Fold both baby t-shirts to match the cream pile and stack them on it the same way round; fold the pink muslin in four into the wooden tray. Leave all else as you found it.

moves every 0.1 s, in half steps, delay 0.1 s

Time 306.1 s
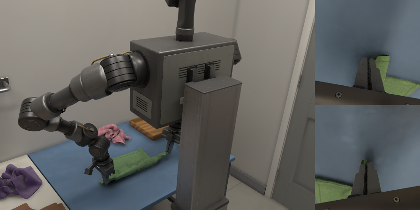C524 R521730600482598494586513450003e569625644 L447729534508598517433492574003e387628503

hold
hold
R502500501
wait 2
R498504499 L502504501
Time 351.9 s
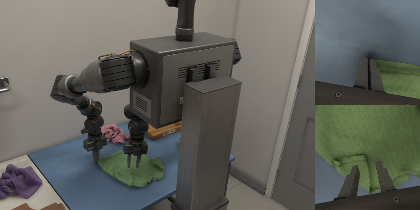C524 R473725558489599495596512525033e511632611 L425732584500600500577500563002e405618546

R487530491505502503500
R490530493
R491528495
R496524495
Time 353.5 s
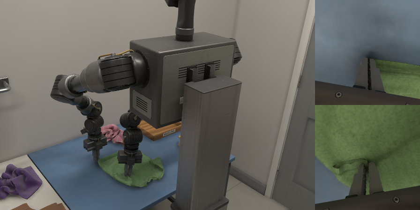C524 R468733556488599497596512525003e509636603 L425732584500600500577500563002e405618546

hold
R498500499
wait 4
R505492503499502502500 L504494502497500501500
R513484505499504502500 L508486506495498504500
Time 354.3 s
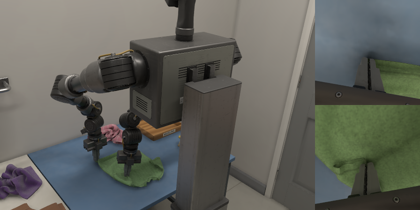C524 R467733556488599497596512525003e509636603 L425732584500600500577500563002e405618546

R519478507496506503500 L512480511495498506500
R520478508496508503500 L514478512494500508500
R518478509496508503500 L512480511495500506500
R514482507 L509484509495500504500
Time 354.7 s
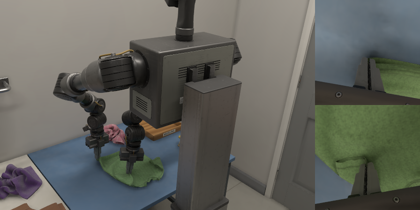C524 R471729557486599496597515520003e512635608 L428728586496600496577505564002e408616550

R507490504498502499500
L502496501
hold
hold
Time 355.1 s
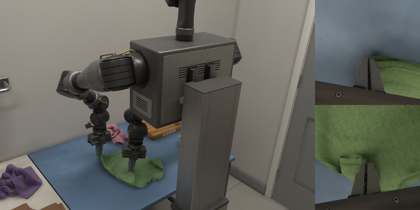C524 R472727558486599495597515518003e513635610 L429727586495600495577507564002e409615551

L500500500
hold
hold
Le496516487
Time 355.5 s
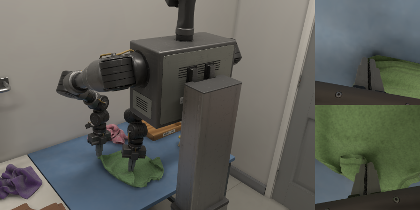C524 R472727558486599495597515518003e513635610 L429727586495600495577507564002e409615551

Le495534475
Le494544468
L500500500e499546468
Le503546468
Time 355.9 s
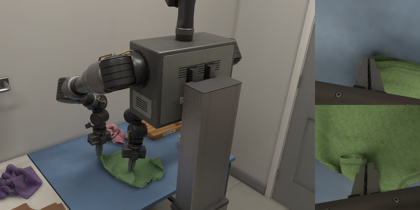C524 R472727558486599495597515518003e513635610 L429727586495600495577507564002e408623546

Le507544470
Le508544471
Le512544472
Le516542474
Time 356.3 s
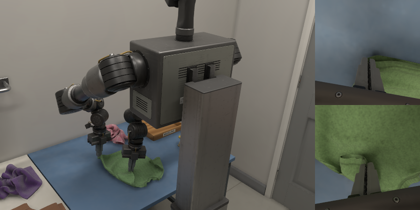C524 R472727558486599495597515518003e513635610 L429726586495600495577507564002e410632540

Le520540474
Le522542475
Le524540479
Le526540480
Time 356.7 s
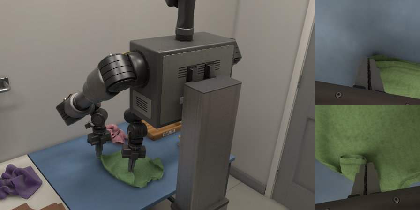C524 R472727558486599495597515518003e513635610 L429727586495600495577507564002e414640535

Le527534482
R508496502499506502500 L504496505498500504500
R517490506496512503500 L511490510497500505500
R526486511494516503500 L517482515496502507500e509480534
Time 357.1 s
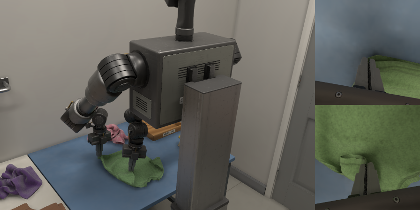C524 R473726558485599495598516514003e515635611 L429726587494600494577509564002e419644535

R528484515493518505500 L521482515495502509500e505464547
R528486515493520505500 L522484518493500510500e509458556
R529488513491520504500 L521488515491500509500e518460557
R528496510489520503500 L519496515490500511500e533470553
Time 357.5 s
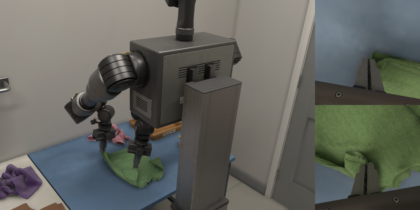C524 R479724561481598492598519501003e523636618 L434723590488599490576516563002e421637544

R528502510488522505500 L517502515489500512500e547476553
R527508509488522505500e553512528 L517510515488498514500e563484553
R528510510487522507500e560512527 L518514518487498516500
R527512509487522507500 L520518517486498518500
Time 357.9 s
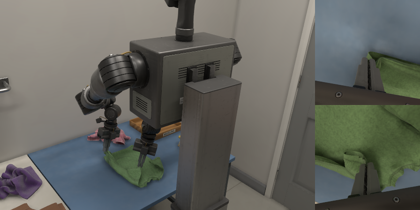C524 R484725563476596487596522484003e533638624 L437724593479596482574528562002e433633555

R528514508487520507500 L517518515489500517500
R521512507488516505500 L515514515493500514500
R516510504491514504500 L509512509494500512500
R507504504495508502500
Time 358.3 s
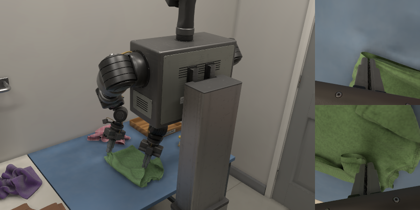C524 R489727564471594483593524471003e545641627 L440728597469592475570539560002e453629564

L501502498496500503500
R498500499
hold
L498500499
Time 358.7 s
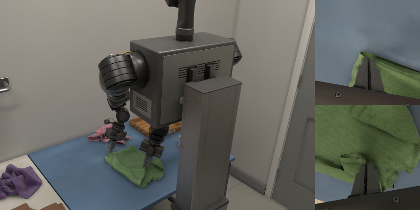C524 R489727564470594482592523470003e546641627 L440728596469591474570541559002e457628565

hold
hold
R501500498
hold
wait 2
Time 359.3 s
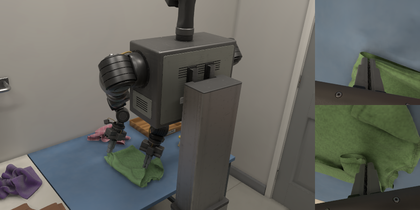C524 R489727564470594482592523470003e546642627 L440728596469591474570541559002e457628565

Le485506494
Le472514488
R500500500 Le464520482
L500502500e469522477
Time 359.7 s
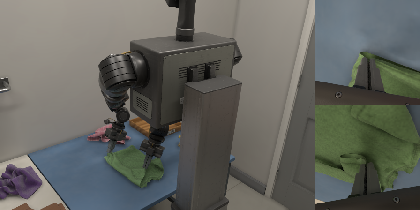C524 R489727564470594482592524470003e546642627 L440728596468591474570541559002e452631563

Le473526475
Le477528475
Le479532471
Le485534468
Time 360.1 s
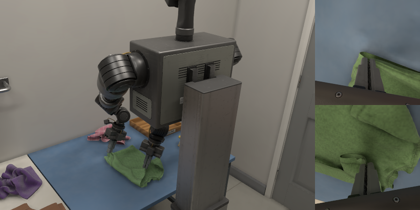C524 R489727564470594482592524470003e546642627 L440728597469591474570541559002e448636558

R500500500 L498500499e489536465
Le494538463
L500500500502500501500e497538462
R504504502 L503504499e502528474
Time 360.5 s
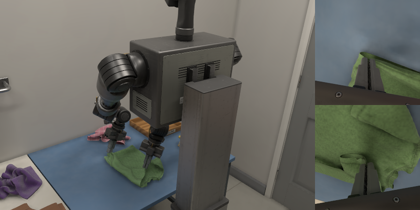C524 R489727564470594482592523470003e546642627 L440728596469591474569541559002e446643551

R507510504 L506510501e506512489
R509514505 L508514502e508500502
R506514505500500500512 L507514504500500500512e508496506
R504512505 L505510503
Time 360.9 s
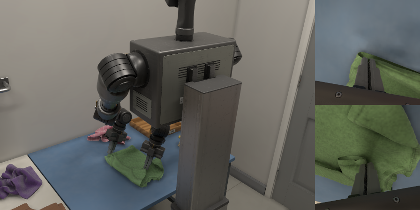C524 R491730565470594482592523470004e548642627 L441730597468591474569541560008e448645550

R502508501 L504506502
hold
hold
Le500492509
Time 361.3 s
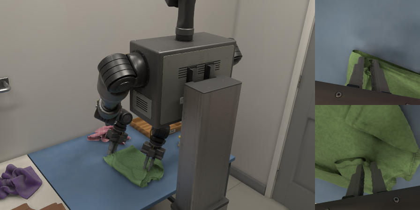C524 R491731565470594482592523470015e548643627 L442731597468591474569541560014e448644550

Le501478523
Le505466534
R500500500 L500500500e510462537
Le516462535
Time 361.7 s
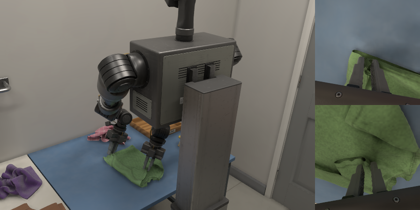C524 R491731565470594482592523470015e548643627 L442731597468591475569541560014e449639556

Le521464533
R501500498500500500512 L500498500501500498512e520470526
R503500499 L502498501e512482515
R504498500 L504496502502500496500e500492504
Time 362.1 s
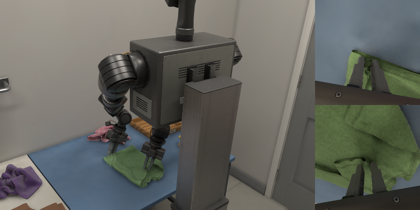C524 R491731565470594482592523470015e548643626 L442731597469592475570540560026e452633561

R506496501503498499500 L507494504505498494500
R510490503504496497500 L509490509507500490500
R515484506506492497500 L514488512508500488500
R520480510508490497500 L518484514512500486500
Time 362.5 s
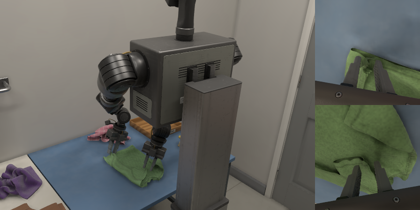C524 R493729566472595484593523473027e548641627 L444729599474594479572533562026e448634559

R523478512509488496500 L519482515513500484500
R524474515510486494500 L521478515513500484500
R523466516511482492500 L528470515515500483500
R526458520511478492500e465462520 L533460510518500482500
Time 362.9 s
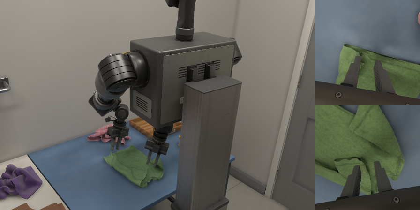C524 R498724568477596488596521484027e546637630 L449725602485598488574519564026e440637555

R529450526514474489500 L537446510521500481500e443502475
R532446530515472488500 L541440508521500481500e435480487
R531442532515470488500 L546438503521500481500e437474488
R530448529513472489506 L544446498518500482504e447482484
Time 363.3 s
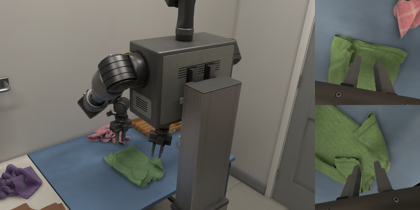C524 R504713574485599493599515504027e537627635 L457713604497600503576500565026e428635551

R525458522510478489500 L535454498515502485500e461484489
R518472514506484492500 L525468499510502489500e473486495
R509486509 L513484500e487492500
hold
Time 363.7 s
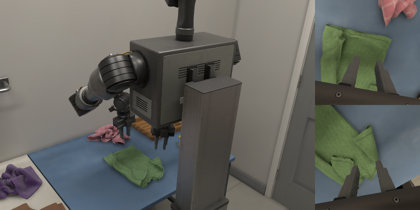C524 R508707577491600497598510516033e532621636 L462707603505599511576489564030e422633549

hold
hold
hold
hold
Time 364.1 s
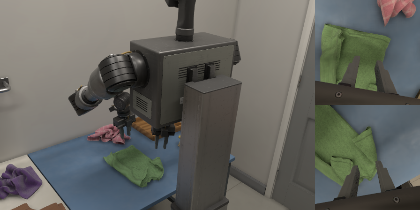C524 R508707578491600497598510516033e532621636 L462707603505599511576489564030e422633549

hold
hold
B507500500
B517500500
B524500500
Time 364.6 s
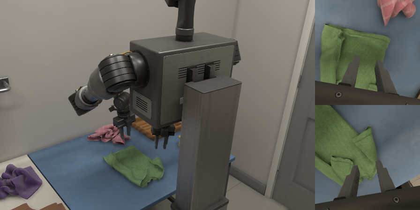C524 R507707578491600497598510516033e530621639 L462706604504599511576489564030e420633551

B518500501
hold
R503498495
hold
